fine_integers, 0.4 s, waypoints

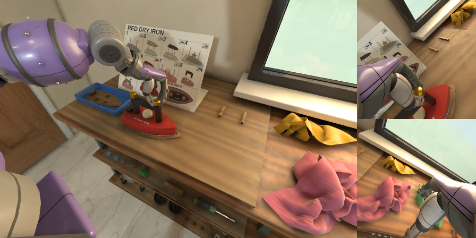R 462 -202 217, 0 0 -100, 100 0 0, 96, tips 15 -12 123, 21 106 124, 4 106 125, -13 107 122. L 448 383 148, -1 1 -100, -100 4 1, 16, tips 15 -29 124, 25 -60 126, 6 -61 125, -10 -41 58. Base. Head 41 43. Camera 175 54 457, 55 48 -68, 65 -76 0
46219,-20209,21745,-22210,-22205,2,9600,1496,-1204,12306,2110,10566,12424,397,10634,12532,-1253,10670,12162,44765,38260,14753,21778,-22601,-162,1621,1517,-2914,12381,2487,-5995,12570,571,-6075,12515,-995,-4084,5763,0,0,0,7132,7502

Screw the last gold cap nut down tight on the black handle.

46207,-20234,21784,-22213,-22207,10,9600,1492,-1200,12307,2112,10562,12425,393,10631,12533,-1256,10666,12164,44637,38267,14772,11065,-29432,-108,167,1628,-4418,11940,2240,-4888,12193,543,-5244,12191,-992,-4104,5717,-5,0,1,7120,7512
